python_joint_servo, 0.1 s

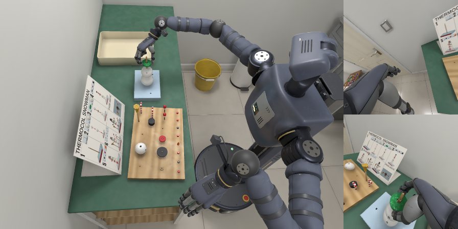R joints 74 70 -69 69 114 -61 -17, 593 -448 207, -5 36 -93, 97 26 4, 47, tips 16 14 124, 24 76 125, 6 77 125, -10 43 56, -22 42 51. L joints 95 69 -64 124 72 -105 70, 462 315 350, 0 0 -100, -92 -38 0, 96, tips 15 12 123, 21 -106 124, 4 -106 125, -13 -107 122, -28 -104 102. Torso joints 690. Base. Camera 619 469 1090, -12 -53 -84, -99 11 7
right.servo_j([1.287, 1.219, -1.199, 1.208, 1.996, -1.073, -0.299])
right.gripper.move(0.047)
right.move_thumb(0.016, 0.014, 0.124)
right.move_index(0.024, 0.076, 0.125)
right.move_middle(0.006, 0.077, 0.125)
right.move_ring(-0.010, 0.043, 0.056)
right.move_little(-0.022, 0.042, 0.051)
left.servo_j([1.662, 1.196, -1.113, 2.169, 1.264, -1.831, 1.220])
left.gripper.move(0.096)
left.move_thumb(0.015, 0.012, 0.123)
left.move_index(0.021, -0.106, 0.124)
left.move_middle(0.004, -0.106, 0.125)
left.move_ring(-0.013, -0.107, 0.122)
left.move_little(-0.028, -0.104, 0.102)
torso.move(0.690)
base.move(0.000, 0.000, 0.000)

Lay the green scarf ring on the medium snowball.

right.servo_j([1.240, 1.214, -1.198, 1.204, 2.009, -1.033, -0.326])
right.gripper.move(0.032)
right.move_thumb(0.017, 0.027, 0.122)
right.move_index(0.023, 0.070, 0.125)
right.move_middle(0.006, 0.071, 0.124)
right.move_ring(-0.010, 0.042, 0.056)
right.move_little(-0.021, 0.042, 0.051)
left.servo_j([1.661, 1.197, -1.113, 2.169, 1.263, -1.829, 1.219])
